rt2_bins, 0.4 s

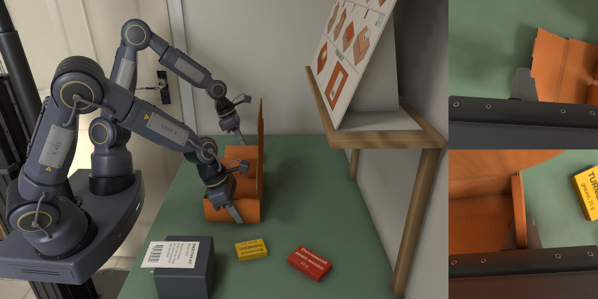R 534 -53 18, 39 0 -92, 1 -100 0, 9. L 503 331 49, 39 -6 -92, 10 -99 11, 0. Base. Camera 647 -762 603, -17 87 -46, 99 16 -7

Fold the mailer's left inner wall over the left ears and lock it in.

0 128 128 128 128 128 128 255 130 108 138 69 174 97 255 128 128 128
